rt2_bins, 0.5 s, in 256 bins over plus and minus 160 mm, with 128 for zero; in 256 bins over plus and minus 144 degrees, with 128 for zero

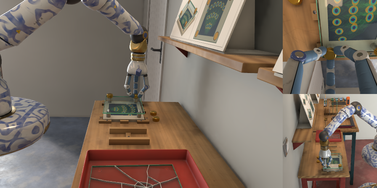R 547 235 52, 0 0 -100, -85 52 0, 18, tips 0 -16 146, 15 8 146, -15 10 146. Base. Camera 462 -717 342, 11 95 -29, 99 -10 6

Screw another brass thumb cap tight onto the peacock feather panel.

0 128 128 128 128 128 73 248 128 128 128 128 128 128 128 128 128 128 128 128
